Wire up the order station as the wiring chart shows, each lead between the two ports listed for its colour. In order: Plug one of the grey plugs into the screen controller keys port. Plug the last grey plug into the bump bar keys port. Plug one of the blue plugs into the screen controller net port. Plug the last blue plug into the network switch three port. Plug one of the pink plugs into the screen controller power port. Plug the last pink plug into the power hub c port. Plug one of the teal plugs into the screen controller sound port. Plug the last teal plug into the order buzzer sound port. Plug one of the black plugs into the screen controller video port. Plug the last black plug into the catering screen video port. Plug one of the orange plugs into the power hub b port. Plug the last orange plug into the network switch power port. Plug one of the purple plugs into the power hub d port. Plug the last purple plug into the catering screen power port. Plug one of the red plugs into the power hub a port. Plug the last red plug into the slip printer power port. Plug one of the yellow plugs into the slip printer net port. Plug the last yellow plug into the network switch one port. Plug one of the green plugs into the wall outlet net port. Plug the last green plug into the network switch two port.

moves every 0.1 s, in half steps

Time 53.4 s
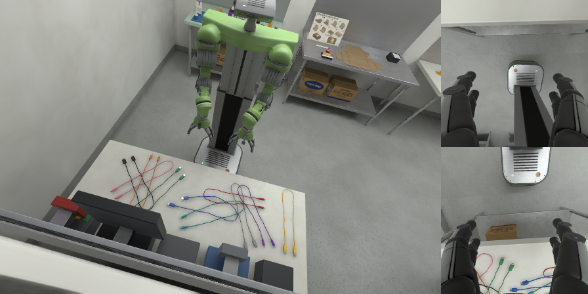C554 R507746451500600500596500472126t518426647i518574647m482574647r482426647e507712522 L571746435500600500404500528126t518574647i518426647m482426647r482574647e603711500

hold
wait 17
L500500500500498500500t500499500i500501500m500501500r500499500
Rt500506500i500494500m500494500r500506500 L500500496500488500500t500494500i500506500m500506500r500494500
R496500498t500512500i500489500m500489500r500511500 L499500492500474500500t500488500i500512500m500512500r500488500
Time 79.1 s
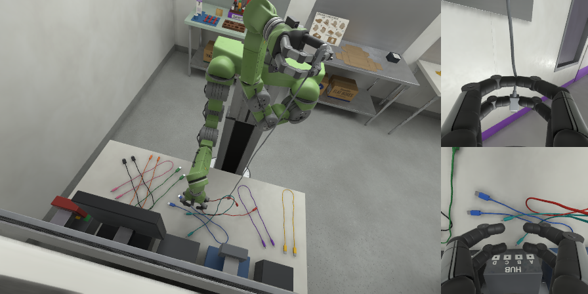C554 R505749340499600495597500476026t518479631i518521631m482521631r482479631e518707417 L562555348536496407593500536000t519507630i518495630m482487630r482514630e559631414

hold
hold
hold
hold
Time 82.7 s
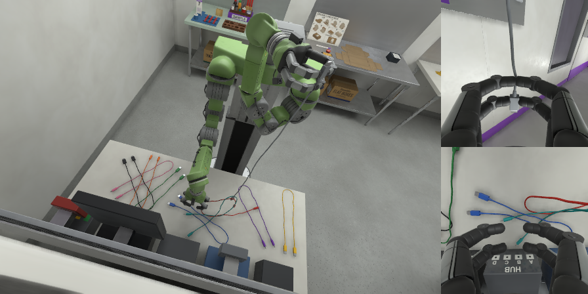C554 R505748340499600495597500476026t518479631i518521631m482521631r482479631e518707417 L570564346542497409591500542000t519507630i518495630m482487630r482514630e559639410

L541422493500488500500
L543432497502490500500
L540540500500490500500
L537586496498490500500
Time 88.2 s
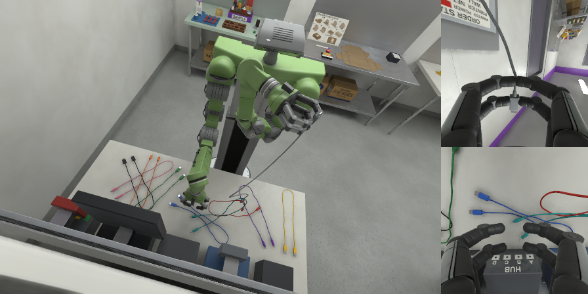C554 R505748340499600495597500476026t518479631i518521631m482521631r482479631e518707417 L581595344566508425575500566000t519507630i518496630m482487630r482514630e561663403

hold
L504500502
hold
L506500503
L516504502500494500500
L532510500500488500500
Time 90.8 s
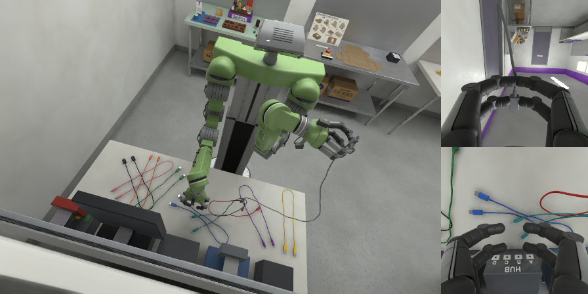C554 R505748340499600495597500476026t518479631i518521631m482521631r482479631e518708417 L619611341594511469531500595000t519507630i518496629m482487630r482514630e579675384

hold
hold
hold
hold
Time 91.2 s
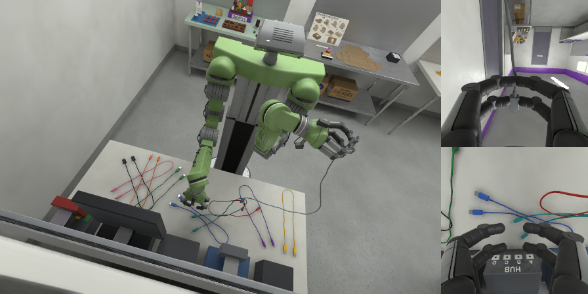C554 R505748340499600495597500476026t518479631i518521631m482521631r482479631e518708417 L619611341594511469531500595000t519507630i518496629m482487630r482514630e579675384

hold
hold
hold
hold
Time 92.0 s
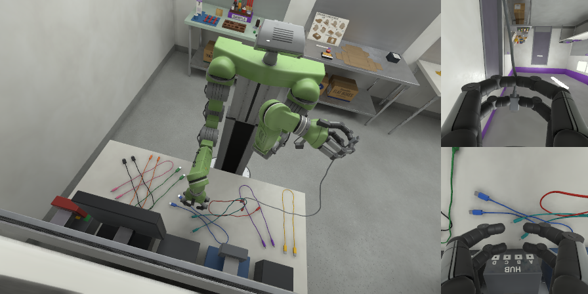C554 R505748340499600495597500476026t518479631i518521631m482521631r482479631e518708417 L619611341594511469531500595000t519507630i518496629m482487630r482514630e579675384

hold
hold
hold
hold
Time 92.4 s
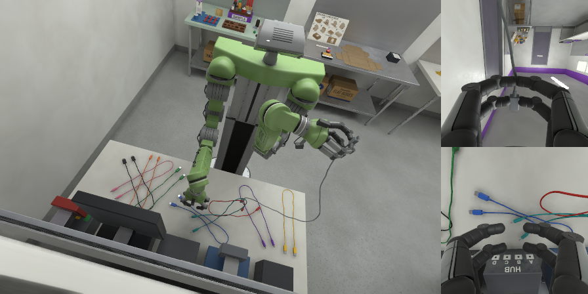C554 R505748340499600495597500476026t518479631i518521631m482521631r482479631e518708417 L619611341594511469531500595000t519507630i518496629m482487630r482514630e579675384

hold
hold
hold
hold
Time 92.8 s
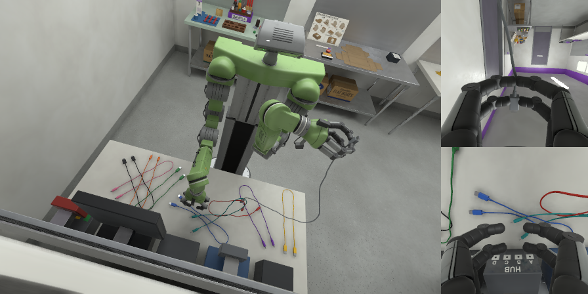C554 R505748340499600495597500476026t518479631i518521631m482521631r482479631e518708417 L619611341594511469531500595000t519507630i518496629m482487630r482514630e579675384

hold
hold
hold
hold
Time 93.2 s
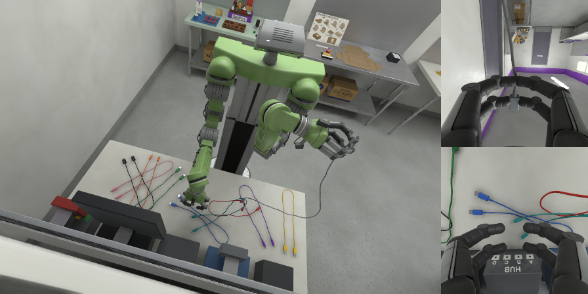C554 R505748340499600495597500476026t518479631i518521631m482521631r482479631e518708417 L619611341594511469531500595000t519507630i518496629m482487630r482514630e579675384

hold
hold
L494486503500506500500
L483470506498512498500
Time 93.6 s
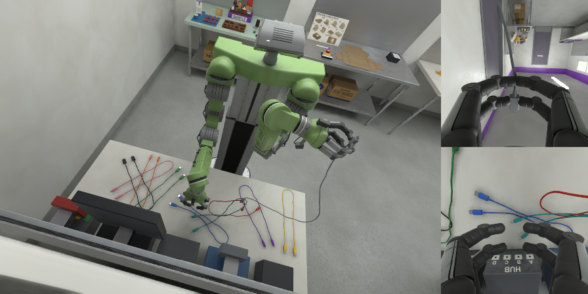C554 R505749340499600495597500476026t518479631i518521631m482521631r482479631e518708417 L618610341594511467533500594000t519507630i518496629m482487630r482514630e578674385

L465446508498518498500
L451424511498526496500
L440410511496532496500
L438408511497534494500
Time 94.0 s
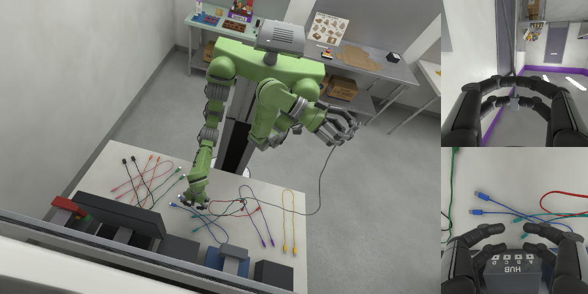C554 R505748340499600495597500476026t518479631i518521631m482521631r482479631e518708417 L608595342587508452549500587000t519507630i518496629m482487630r482514630e572663389

L438406511497534494500
L441404509495534493500
L441404509494534495500
L441406509494534495500
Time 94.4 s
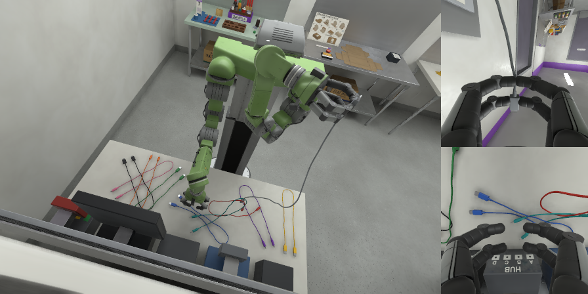C554 R505749340499600495597500476026t518479631i518521631m482521631r482479631e518708417 L595575343574504432568500574000t519507630i518496629m482487630r482514630e565647397

L445406510494534495500
L453410509492530495500
L471416507492522495500
L490432503494512495500
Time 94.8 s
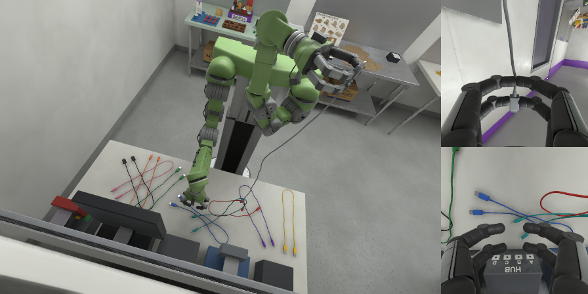C554 R505748340499600495597500476026t518479631i518521631m482521631r482479631e518708417 L584557344559500419581500559000t519507630i518496629m482487630r482514630e564631404

L502476504
L503522508
L502562514502498502500
L502586518506496505500
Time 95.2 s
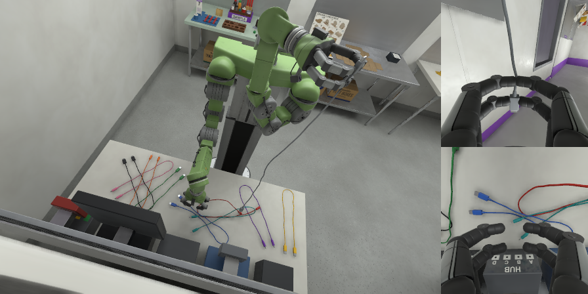C554 R505748340499600495597500476026t518479631i518521631m482521631r482479631e518708417 L584559345557499418582500557000t519507630i518496629m482487630r482514630e563634405

L502598518508494505500
L502600518508494505500
L504600519507494507500
L506596519507492507500
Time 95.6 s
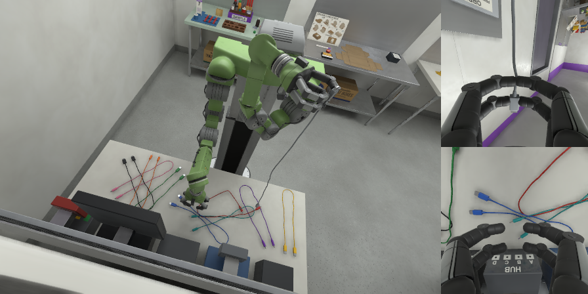C554 R505748340499600495597500476026t518479631i518521631m482521631r482479631e518708417 L583580349560504420580500560000t519507630i518496629m482487630r482514630e560653406

L512586517506492505500
Re500498498 L517572514504492502500e515560506
L519564512504492502500
L519558512504492502500
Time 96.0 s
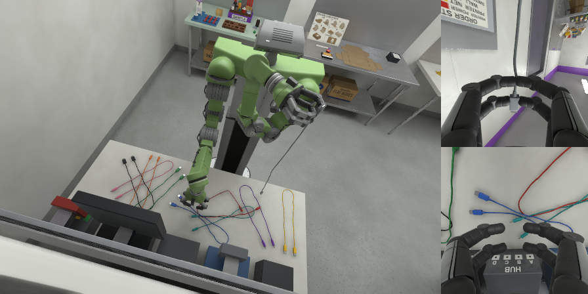C554 R505748340499600495597500476026t518479631i518521631m482521631r482479631e518707417 L586597351564507423577500564000t519507630i518496629m482487630r482514630e563667408

L517542510
L511526507502496502500
hold
L502502504
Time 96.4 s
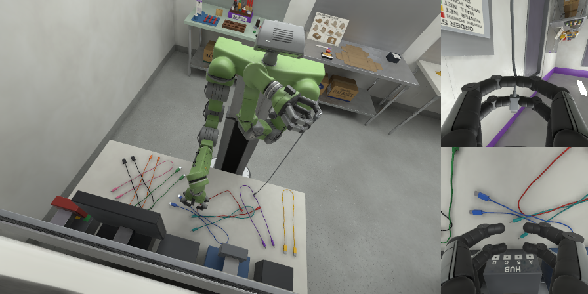C554 R505748340499600495597500476026t518479631i518521631m482521631r482479631e518707417 L588603353566508425575500566000t519507630i518496629m482487630r482514630e564672408

hold
hold
hold
L504500502
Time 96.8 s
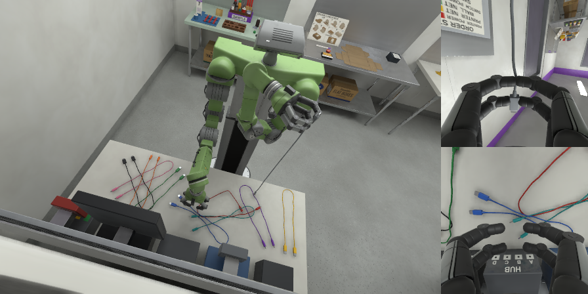C554 R505748340499600495597500476026t518479631i518521631m482521631r482479631e518707417 L588603353566509425575500566000t519507630i518496629m482487630r482514630e564672408

hold
hold
hold
hold
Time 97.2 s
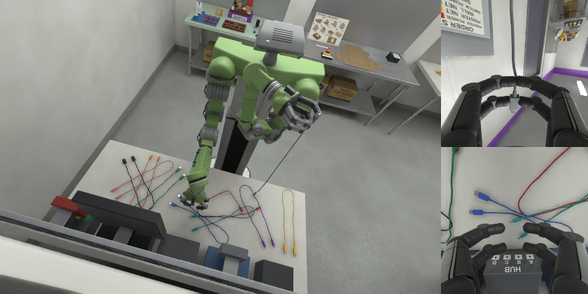C554 R505748340499600495597500476026t518479631i518521631m482521631r482479631e518707417 L588603353566509425575500566000t519507630i518496629m482487630r482514630e564672408

hold
hold
hold
hold
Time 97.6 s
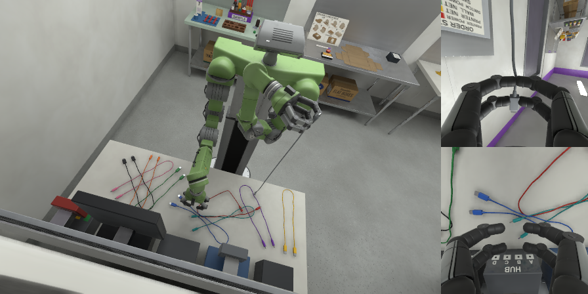C554 R505748340499600495597500476026t518479631i518521631m482521631r482479631e518707417 L588603353566509425575500566000t519507630i518496629m482487630r482514630e564672408

hold
hold
hold
hold
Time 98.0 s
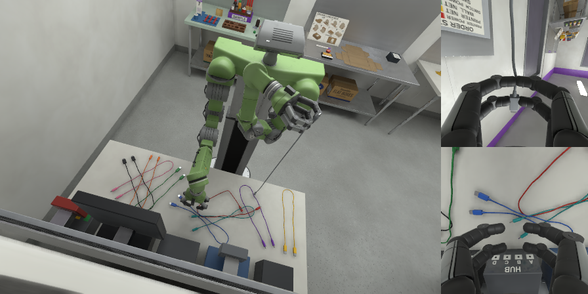C554 R505748340499600495597500476026t518479631i518521631m482521631r482479631e518707417 L588603353566509425575500566000t519507630i518496629m482487630r482514630e564672408

hold
hold
L505498509500498500500
L508496519500496502500
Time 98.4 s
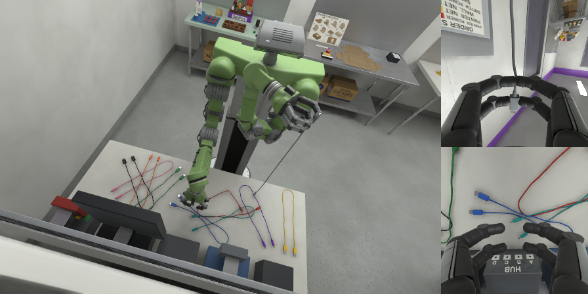C554 R505748340499600495597500476026t518479631i518521631m482521631r482479631e518707417 L588603353566509425575500566000t519507630i518496629m482487630r482514630e564672408

L513494532500492502500
L515492542502490502500
L515482542502488500500
L512470534500490500500
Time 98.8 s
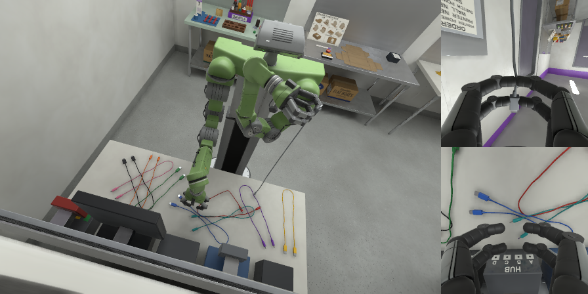C554 R505748340499600495597500476026t518479631i518521631m482521631r482479631e518707417 L591601360571510430570500571000t519507630i518496629m482487630r482514630e562670411

L510456519498492500500
L505448509498496498500
L504448504496496498500
L503452506
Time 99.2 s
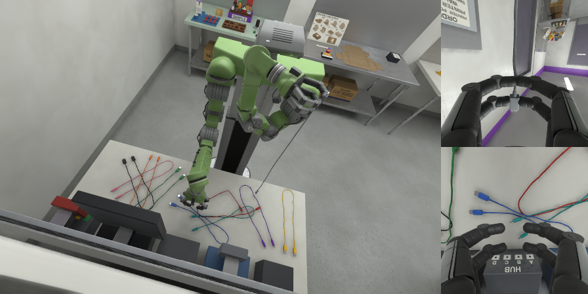C554 R505749340499600495597500476026t518479631i518521631m482521631r482479631e518707417 L591591363574509433567500574000t519507630i518496629m482487630r482514630e560661411

L505462507498498498500
L503474506
L504488504
L504496502498500500500
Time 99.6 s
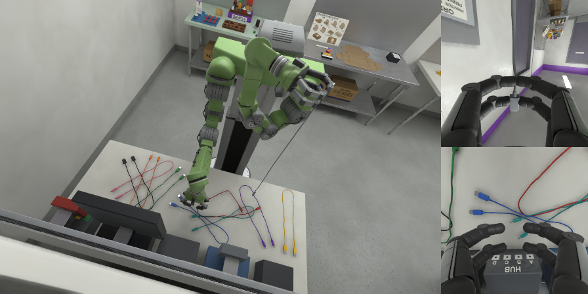C554 R505748340499600495597500476026t518479631i518521631m482521631r482479631e518707417 L592586364574508434567500575000t519507630i518496629m482487630r482514630e560656412

hold
hold
hold
hold
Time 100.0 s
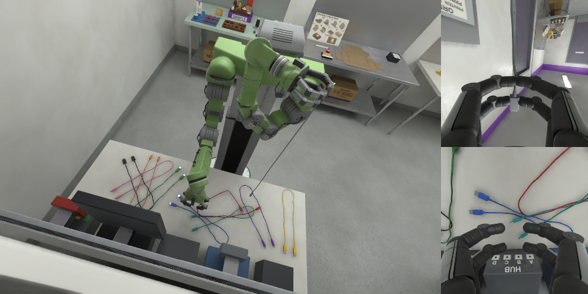C554 R505749340499600495597500476026t518479631i518521631m482521631r482479631e518707417 L592586363575507434566500575000t519507630i518496629m482487630r482514630e560656411

hold
B500497500
B500489500
B500477500
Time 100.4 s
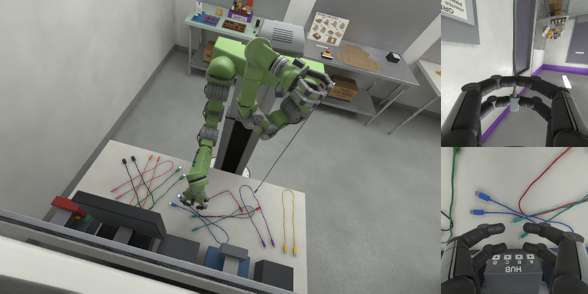C554 R504748340498600495597500476026t518479631i518521631m482521631r482479631e516707417 L591586364574507434566501575000t519507630i518496629m482487630r482514630e558656412

B501465499
B501455499
B501449499
B501445499
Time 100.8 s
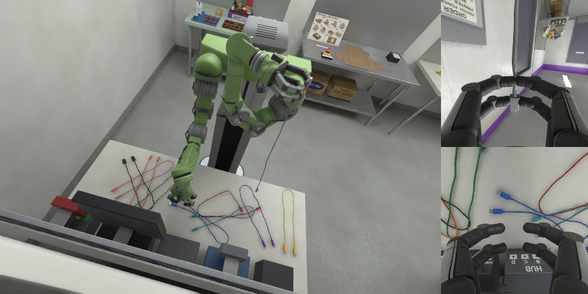C554 R486749344499600495597500476026t518479631i518521631m482521631r482479631e499707421 L573586367574507433567500574000t519507630i518496629m482487630r482514630e541656416

B501445498
B501449499
B501455499
B500464499
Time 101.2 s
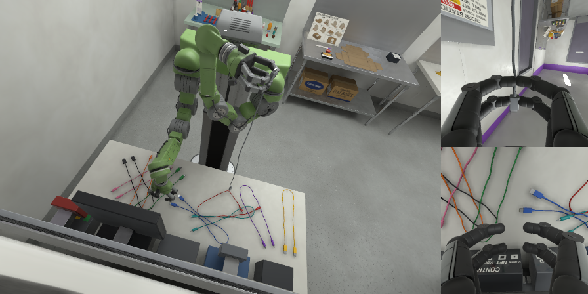C554 R464749349499600495597500476026t518479631i518521631m482521631r482479631e478707426 L550585372574507433567500574000t519507630i518496629m482487630r482514630e519656420

B500475499
B500487500
hold
hold
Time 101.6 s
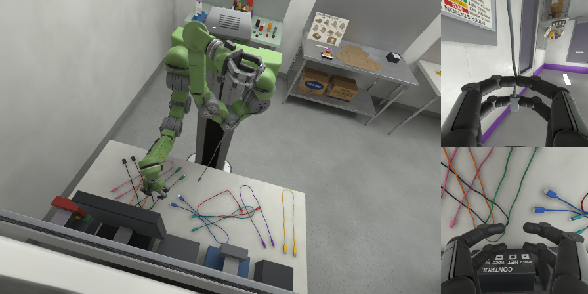C554 R457749351499600495597500476026t518479631i518521631m482521631r482479631e471707428 L543585374574507433567500574000t519507630i518496629m482487630r482514630e513656422

hold
hold
hold
hold
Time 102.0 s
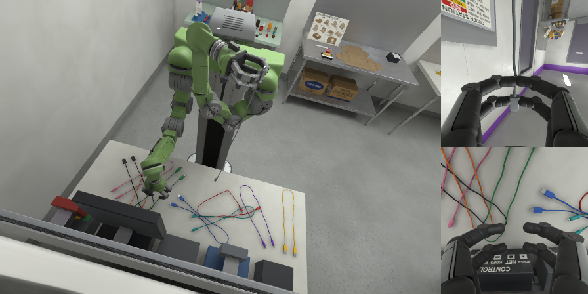C554 R458748351499600495597500476026t518479631i518521631m482521631r482479631e471707427 L545586374574507433567500574000t519507630i518496629m482487630r482514630e513656422

hold
hold
hold
hold
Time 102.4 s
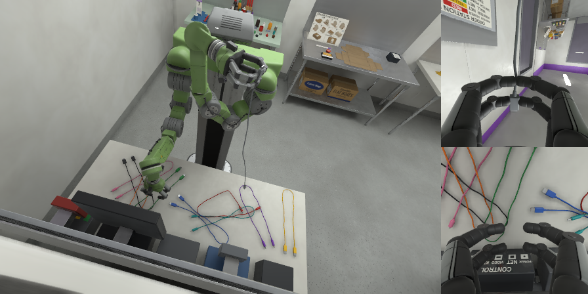C554 R458749351499600495597500476026t518479631i518521631m482521631r482479631e471707428 L544586374574507433567500574000t519507630i518496629m482487630r482514630e513656422

hold
hold
hold
hold
